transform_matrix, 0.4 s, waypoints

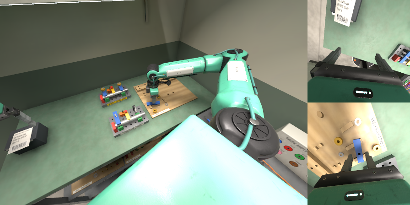R 489 -361 928, 0 0 -100, -85 52 0, 40. L 566 238 1093, 0 0 -100, 0 -100 0, 110. Base. Head -40 48. Camera 116 -51 1441, 51 -43 -75, -64 -77 0
right matrix: -0.525 -0.851 0.001 0.489 -0.851 0.525 -0.005 -0.361 0.004 -0.003 -1.000 0.928; gripper: 0.040
left matrix: 1.000 0.000 -0.002 0.566 0.000 -1.000 0.000 0.238 -0.002 0.000 -1.000 1.093; gripper: 0.110
base: 0.000 0.000 0.000
head: -0.695 0.843

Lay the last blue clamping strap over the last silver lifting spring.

right matrix: -0.525 -0.851 0.002 0.489 -0.851 0.525 -0.005 -0.361 0.003 -0.005 -1.000 0.922; gripper: 0.036
left matrix: 1.000 0.000 -0.001 0.567 0.000 -1.000 0.000 0.238 -0.001 0.000 -1.000 1.093
